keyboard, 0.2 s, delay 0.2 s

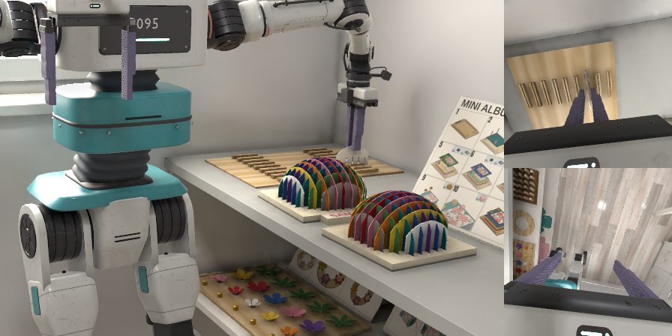R -267 247 1426, 0 100 0, -83 0 -56, 128. L 304 504 2272, 0 100 0, 48 0 -88, 16. Base. Camera 573, 1 25 97, 100 -4 0

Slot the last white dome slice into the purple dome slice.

L> x16
